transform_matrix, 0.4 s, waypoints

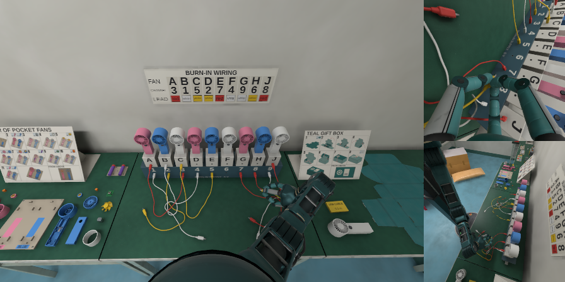R 491 -239 102, 52 63 -58, 67 13 73, 0, tips 0 -13 150, 0 0 144, -11 6 151. Base. Head 0 46. Camera 111 0 816, 70 0 -72, 0 -100 0
matrix: -0.533 0.671 0.515 0.491 0.768 0.126 0.628 -0.239 0.357 0.730 -0.583 0.102; gripper: 0.000; thumb: 0.000 -0.013 0.150; index: 0.000 0.000 0.144; middle: -0.011 0.006 0.151
base: 0.000 0.000 0.000
head: 0.001 0.798

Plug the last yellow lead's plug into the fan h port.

matrix: -0.127 0.637 0.760 0.533 0.852 -0.322 0.413 -0.229 0.508 0.700 -0.501 0.113; gripper: 0.021; thumb: -0.001 0.015 0.131; index: -0.013 -0.008 0.133; middle: 0.020 -0.018 0.120
